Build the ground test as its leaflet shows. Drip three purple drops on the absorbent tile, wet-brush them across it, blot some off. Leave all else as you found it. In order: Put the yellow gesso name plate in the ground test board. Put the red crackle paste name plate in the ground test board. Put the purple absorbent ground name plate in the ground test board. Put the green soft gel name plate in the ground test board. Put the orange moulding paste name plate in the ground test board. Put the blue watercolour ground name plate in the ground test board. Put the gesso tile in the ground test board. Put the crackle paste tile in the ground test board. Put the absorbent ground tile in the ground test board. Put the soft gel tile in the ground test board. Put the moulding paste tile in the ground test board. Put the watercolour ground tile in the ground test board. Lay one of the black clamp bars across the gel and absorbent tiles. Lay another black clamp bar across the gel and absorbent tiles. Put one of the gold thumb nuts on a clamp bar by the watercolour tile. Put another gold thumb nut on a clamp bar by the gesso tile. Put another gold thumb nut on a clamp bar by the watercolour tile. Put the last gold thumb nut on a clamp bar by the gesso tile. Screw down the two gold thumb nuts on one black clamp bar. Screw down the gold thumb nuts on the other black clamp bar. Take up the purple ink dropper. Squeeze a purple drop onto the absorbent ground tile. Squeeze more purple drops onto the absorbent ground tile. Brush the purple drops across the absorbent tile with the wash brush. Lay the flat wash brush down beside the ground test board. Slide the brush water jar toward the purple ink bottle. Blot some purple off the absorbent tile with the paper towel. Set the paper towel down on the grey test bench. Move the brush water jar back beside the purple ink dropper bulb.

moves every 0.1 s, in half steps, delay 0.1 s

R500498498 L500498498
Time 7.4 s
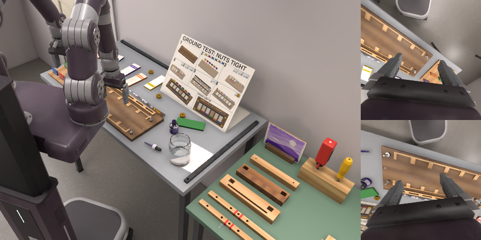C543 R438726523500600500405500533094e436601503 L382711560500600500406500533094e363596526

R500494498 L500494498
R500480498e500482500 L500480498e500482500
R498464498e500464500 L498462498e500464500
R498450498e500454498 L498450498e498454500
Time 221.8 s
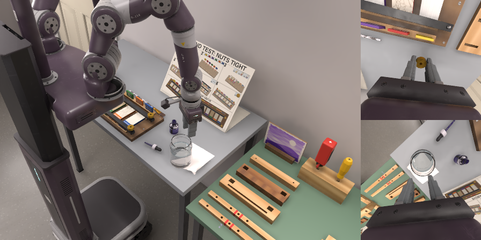C543 R516713462501600500465500594037e493590464 L418732602501600501427500568026e410607589

Re496500500 L404490470e440484523
L425504480
L457518488
L482526494
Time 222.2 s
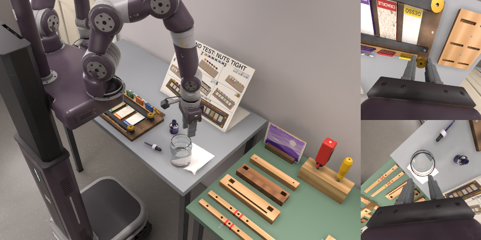C543 R515713462501600500465500594037e492590464 L398730596501600501427500568026e396604593

L496518498
hold
hold
hold
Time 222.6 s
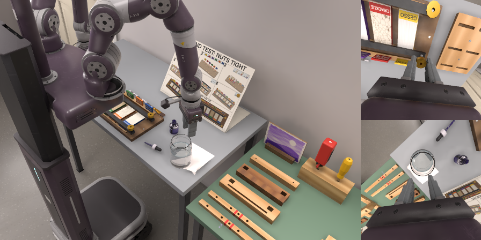C543 R516713463501600500465500594037e492590464 L396734595500600500427500568026e396607595

hold
hold
hold
L498502500
L498506500
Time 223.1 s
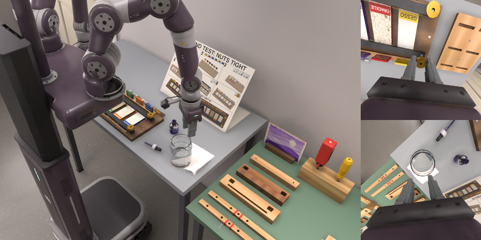C543 R516713462501600500465500594037e492590464 L396734595500600501427500568026e396607595

L498510500
L500510500
L500510500
L498510502
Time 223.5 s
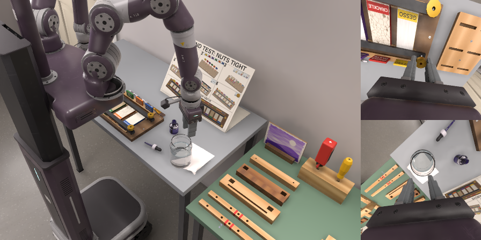C543 R516713462501600500465500594037e492590464 L396736595500600500427500568026e396609596

L498510502
L498510500
L498510498
L498510500
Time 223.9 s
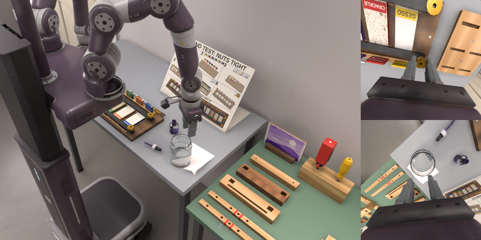C543 R516713462501600500465500594037e492590464 L396739596500600500427500568026e396612597

L498508500
L498510500
L498510498
L500510500
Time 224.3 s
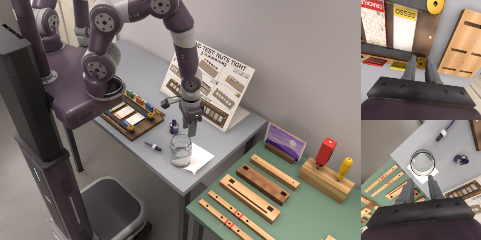C543 R516713462501600500465500594037e492590464 L396741596500600500427500568026e396614598

L500510500
L498510500
L498498500
hold
